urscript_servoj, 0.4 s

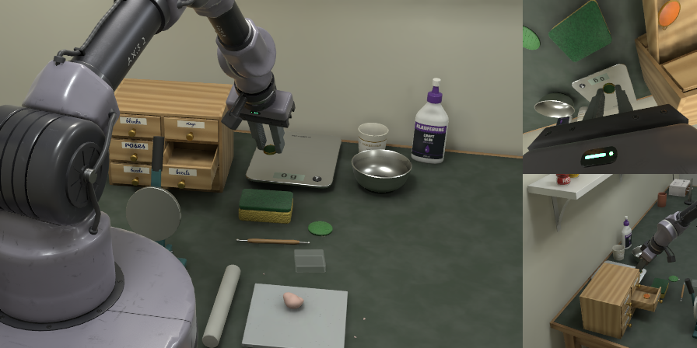R joints 12 61 75 1 16 -10, 706 -141 849, 49 -8 -87, 18 98 0, 25. Torso joints 148. Camera -734 -372 1600, 86 15 -49, 18 -98 1
servoj([0.2134, 1.0721, 1.3161, 0.0140, 0.2771, -0.1801])
rq_move(198)
set_torso([0.148])

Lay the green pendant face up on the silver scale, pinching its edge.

servoj([0.2181, 1.3257, 0.9284, -0.0824, 0.2971, -0.0728])
rq_move(204)
